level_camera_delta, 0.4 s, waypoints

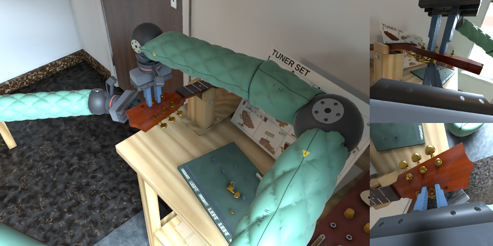R -101 697 788, 0 100 0, -83 0 -56, 20. L -113 746 797, 90 -17 -39, -40 0 -92, 0. Base. Camera 1719, -1 71 70, 100 1 0

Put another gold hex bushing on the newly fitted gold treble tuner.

R528479468500500499500 L500496500500500499500 B500500500
